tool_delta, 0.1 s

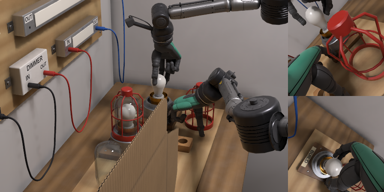R 44 591 1298, -13 94 -32, 38 35 86, 55, tips 15 11 124, 24 82 126, 6 81 126, -10 39 64, -22 39 59. L 120 701 1199, -7 100 4, 83 8 -56, 96, tips 15 12 123, 23 -106 124, 7 -107 124, -10 -41 67, -21 -39 60. Base. Camera 736, 0 45 90, 100 1 0

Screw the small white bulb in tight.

R503500500500481446499t500500500i500500500m500500500r500501501l501499500 L499501507496500500500t500500500i499500500m501502502r500500500l501500500 B500500500
